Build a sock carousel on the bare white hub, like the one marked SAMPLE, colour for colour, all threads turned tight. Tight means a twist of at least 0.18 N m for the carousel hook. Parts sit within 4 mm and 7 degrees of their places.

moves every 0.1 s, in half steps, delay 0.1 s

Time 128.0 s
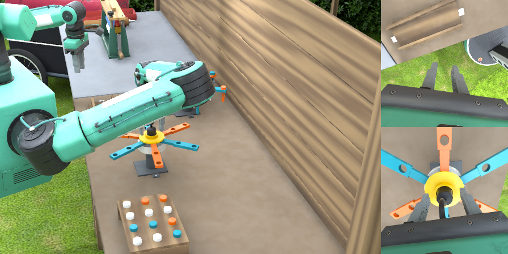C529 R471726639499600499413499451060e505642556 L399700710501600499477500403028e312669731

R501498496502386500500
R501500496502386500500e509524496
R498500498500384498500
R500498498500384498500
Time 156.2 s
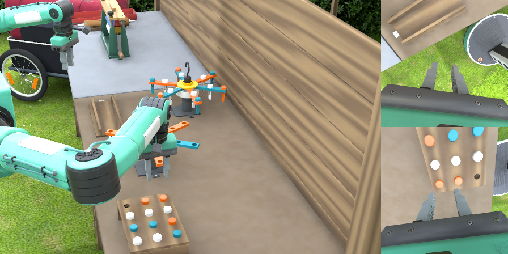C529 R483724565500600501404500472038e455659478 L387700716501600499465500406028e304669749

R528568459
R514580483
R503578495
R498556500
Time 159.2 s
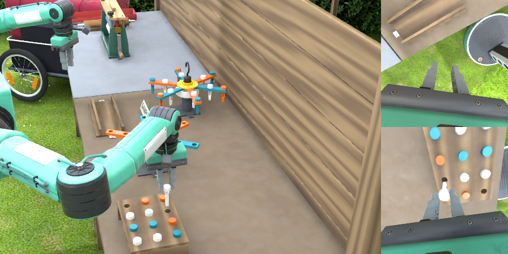C529 R488723558501600501404501471021e450664472 L387700716501600500465500406028e304670749

R460440567498476500500e532456548
R448468593500468500500e544456569
R440488609500464500500e549452583
R437498613500462502500
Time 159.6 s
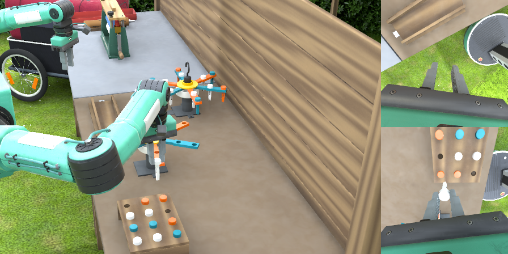C529 R479712574501600500412501453021e456654481 L387700716500600500465500406028e304669749

R439500615502460500500
R443500616502460500500e544466613
R443500616500462500500e538464620
R445500617500462500500e533474624
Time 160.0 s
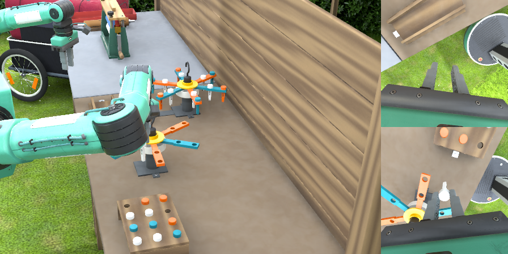C529 R466712599500600499429500430020e466646504 L387700716500600500465500406028e304670749

R447498617502462500500e526484627
R451498618502462500500e518490629
R453498618502462500500e510494629
R458500613502462500500e503500624
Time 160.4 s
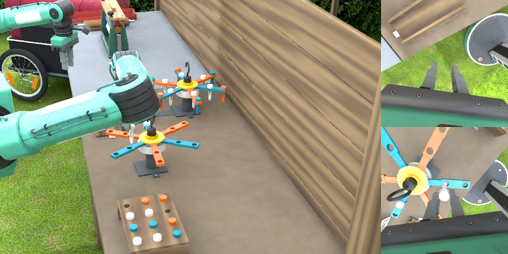C529 R455712625500600499452500412020e471641531 L387700716500600499465500406028e304669749

R465498601502466500500
R476500568502478500500
R490498537502488500500
R497498512
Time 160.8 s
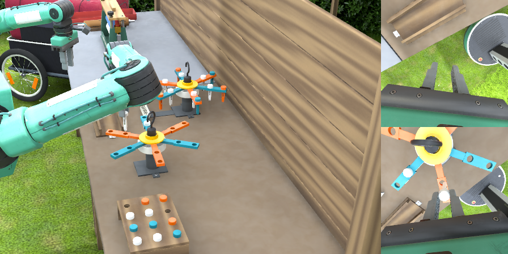C529 R448712644500600500471500404020e471641554 L387700716501600499465500406028e304669749

hold
hold
hold
hold
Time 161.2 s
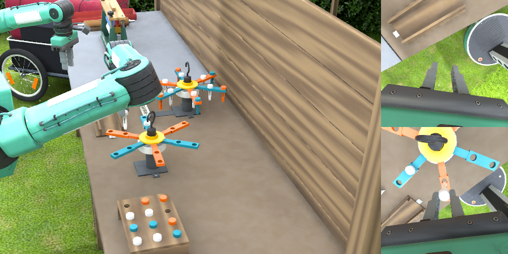C529 R448712645500600500472500404020e471641556 L387700716501600499465500406028e304669749

hold
R501498496
R501498494
hold
hold
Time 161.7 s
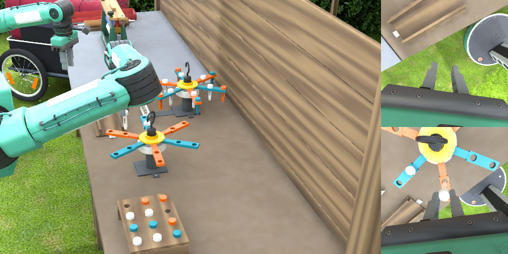C529 R449712645500600500472500404020e471641555 L387700716501600499465500406028e304669749

hold
R496506499
R496518499
R498540500
R500556498
